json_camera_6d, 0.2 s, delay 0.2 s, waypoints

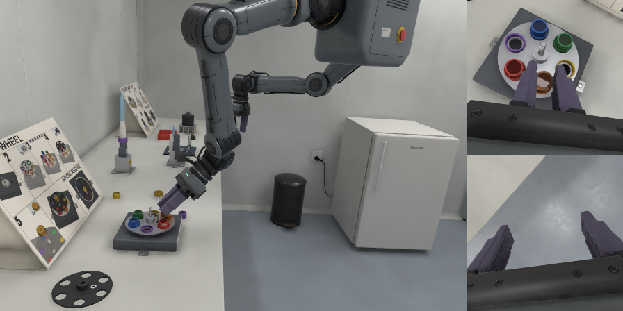R 16 -109 1578, -9 96 28, 50 -20 84, 94. L -190 143 990, -72 69 -6, -35 -29 89, 24. Base. Camera 513, 7 -96 -29
{"right": {"position": [0.016, -0.109, 1.578], "rotation": [-0.862, -0.219, 0.456, 0.497, -0.199, 0.845], "gripper": 0.094}, "left": {"position": [-0.190, 0.143, 0.990], "rotation": [-0.596, -0.661, -0.455, -0.353, -0.293, 0.888], "gripper": 0.024}, "base": [0.000, 0.000, 0.000]}

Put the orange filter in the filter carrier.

{"right": {"position": [0.016, -0.109, 1.577], "rotation": [-0.862, -0.219, 0.456, 0.497, -0.199, 0.845], "gripper": 0.094}, "left": {"position": [-0.189, 0.150, 0.993], "rotation": [-0.599, -0.660, -0.453, -0.349, -0.293, 0.890], "gripper": 0.000}, "base": [0.000, 0.000, 0.000]}
